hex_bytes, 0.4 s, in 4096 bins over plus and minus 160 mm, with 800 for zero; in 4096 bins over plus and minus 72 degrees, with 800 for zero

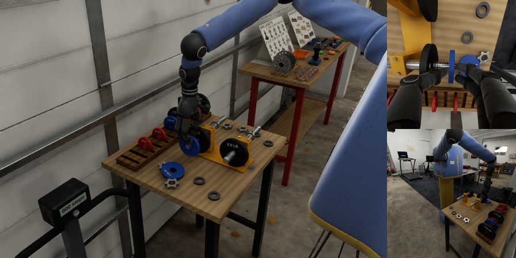R -11 679 1114, 0 100 0, -56 0 -83, 17, tips 0 -21 176, 15 19 178, -15 19 178. Base. Camera 831, 0 50 86, 100 -1 0

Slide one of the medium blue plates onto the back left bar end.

80381D69D7FD800796C1D80075E80180089D80080089D801800800800
